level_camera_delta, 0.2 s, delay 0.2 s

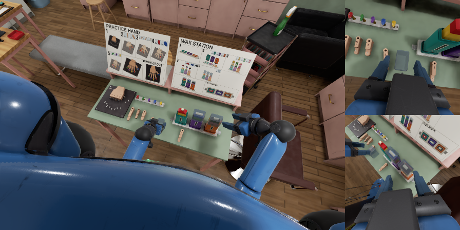R 271 628 290, -40 75 52, 79 0 61, 59. L -84 802 353, 20 77 60, 95 0 -32, 68. Base. Camera 902, 0 89 45, 100 0 0

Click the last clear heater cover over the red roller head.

R576479432500545501500 L501500501501499500500 B500500500
